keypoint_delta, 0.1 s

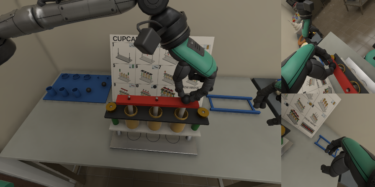R 332 313 204, -1 100 -1, 6 1 100, 38, tips 15 20 124, 24 73 125, 7 73 125, -10 40 66, -21 39 60. L 113 255 224, 0 100 0, -96 0 29, 12, tips 15 -33 124, 23 -60 125, 6 -60 125, -10 -40 66, -22 -39 60. Base. Head 11 43. Camera 1320, -1 75 66, 100 2 0

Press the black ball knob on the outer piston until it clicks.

R500500500500500495500500504t500500500i500500500m500500500r500500500l500500500 L500500500511500497489500503t501486496i499508498m500507497r500500497l501500497 B500500500
